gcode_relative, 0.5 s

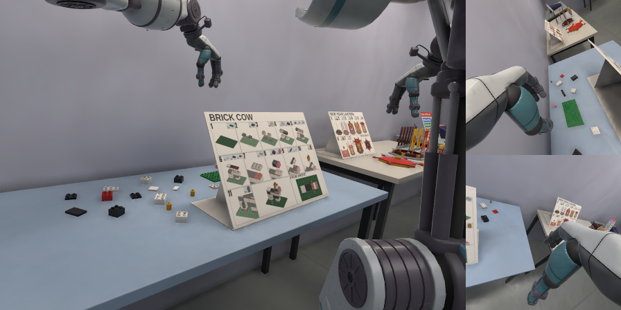R 575 -287 356, 0 0 -100, 100 0 0, 119, tips 21 -14 152, 30 130 154, 6 130 155. L 675 422 394, 0 -2 -100, -83 55 -1, 57, tips 21 -19 153, 30 -96 155, 6 -96 154. Base. Camera -451 337 394, 97 -3 -24, -1 -100 9

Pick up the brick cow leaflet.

T2 G91 G1 X0.0 Y0.0 Z0.0 A0.0 B0.0 C0.0 S56.7
M100 (base) 60.4 -52.9 1.5
